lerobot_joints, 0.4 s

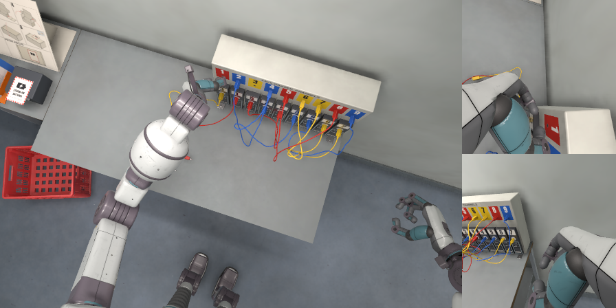R joints 39 71 -35 97 99 -49 19, 651 -403 263, -9 59 -80, 100 5 -7, 13, tips 24 35 133, 26 82 135, 9 55 93. L joints 41 23 -15 101 15 -99 142, 801 279 277, 75 -37 -55, 13 -73 67, 13, tips 25 -34 133, 26 -82 135, 9 -54 95. Torso joints 567. Base. Camera 463 57 1286, 14 7 -99, 43 -90 -1
{"right_j1.pos": 39.2, "right_j2.pos": 70.8, "right_j3.pos": -35.2, "right_j4.pos": 96.8, "right_j5.pos": 98.8, "right_j6.pos": -49.1, "right_j7.pos": 18.9, "right_grip.pos": 11, "right_thumb_x.pos": 24.4, "right_thumb_y.pos": 34.8, "right_thumb_z.pos": 133.1, "right_index_x.pos": 25.7, "right_index_y.pos": 81.8, "right_index_z.pos": 135.1, "right_middle_x.pos": 8.8, "right_middle_y.pos": 54.5, "right_middle_z.pos": 93.0, "left_j1.pos": 41.1, "left_j2.pos": 22.8, "left_j3.pos": -15.0, "left_j4.pos": 100.6, "left_j5.pos": 15.0, "left_j6.pos": -98.6, "left_j7.pos": 142.2, "left_grip.pos": 11, "left_thumb_x.pos": 24.6, "left_thumb_y.pos": -34.1, "left_thumb_z.pos": 133.1, "left_index_x.pos": 25.7, "left_index_y.pos": -81.7, "left_index_z.pos": 135.3, "left_middle_x.pos": 8.6, "left_middle_y.pos": -53.9, "left_middle_z.pos": 95.2, "t1.pos": 566.8, "forward.pos": 0.0, "left.pos": 0.0, "turn_left.pos": 0.0}

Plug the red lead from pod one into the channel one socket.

{"right_j1.pos": 39.2, "right_j2.pos": 70.9, "right_j3.pos": -35.2, "right_j4.pos": 96.9, "right_j5.pos": 98.8, "right_j6.pos": -49.1, "right_j7.pos": 18.9, "right_grip.pos": 11, "right_thumb_x.pos": 24.5, "right_thumb_y.pos": 34.9, "right_thumb_z.pos": 133.1, "right_index_x.pos": 25.3, "right_index_y.pos": 82.5, "right_index_z.pos": 134.9, "right_middle_x.pos": 8.0, "right_middle_y.pos": 54.2, "right_middle_z.pos": 92.8, "left_j1.pos": 35.9, "left_j2.pos": 33.3, "left_j3.pos": -10.1, "left_j4.pos": 103.1, "left_j5.pos": 27.5, "left_j6.pos": -89.0, "left_j7.pos": 123.4, "left_grip.pos": 11, "left_thumb_x.pos": 24.7, "left_thumb_y.pos": -34.2, "left_thumb_z.pos": 133.1, "left_index_x.pos": 26.0, "left_index_y.pos": -82.2, "left_index_z.pos": 135.5, "left_middle_x.pos": 8.6, "left_middle_y.pos": -53.9, "left_middle_z.pos": 93.2, "t1.pos": 566.6, "forward.pos": 0.0, "left.pos": 0.0, "turn_left.pos": 0.0}
